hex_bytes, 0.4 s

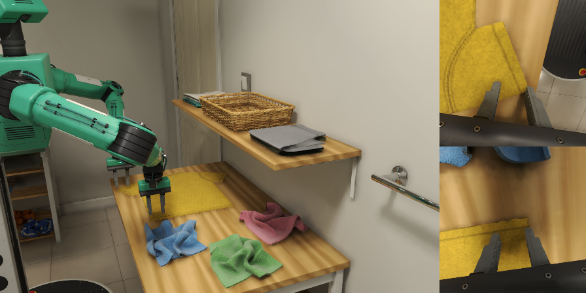R -250 646 1280, 1 100 -1, -94 1 -33, 36. L -443 647 1546, 0 100 0, -94 -1 -34, 36. Base. Camera 679, -1 30 95, 100 2 0

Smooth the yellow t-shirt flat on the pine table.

8017EE80B800800800ACC800802810800800800ACC800800800
